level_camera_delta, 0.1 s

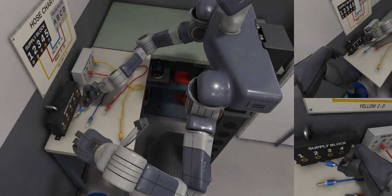R -251 837 600, -33 85 -40, -75 2 66, 0, tips 17 39 125, 17 55 127, 6 45 63, -10 43 56, -22 41 51. L -106 585 267, 1 96 27, 84 14 -52, 96, tips 15 12 123, 21 -106 124, 4 -106 125, -13 -107 122, -28 -104 102. Base. Camera 909, 4 79 61, 100 -5 0

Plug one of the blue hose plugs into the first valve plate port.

R509475504494517500501t501530486i505469484m500500500r500500500l501499501 L500500500500500500500
